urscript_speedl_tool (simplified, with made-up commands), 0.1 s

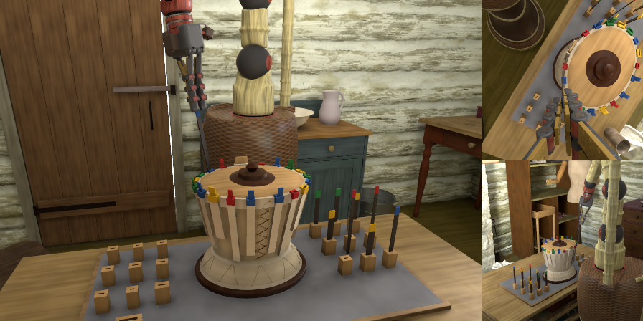R -112 124 816, 17 98 -9, 73 -19 -66, 2. Base. Camera 551, 0 32 95, 100 0 0

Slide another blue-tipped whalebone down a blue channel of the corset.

speedl(in_tool([-0.002, 0.001, 0.116, 0.00, 0.00, 0.00]), a=5)
rq_move(255)
set_base([0.000, 0.000, 0.00])
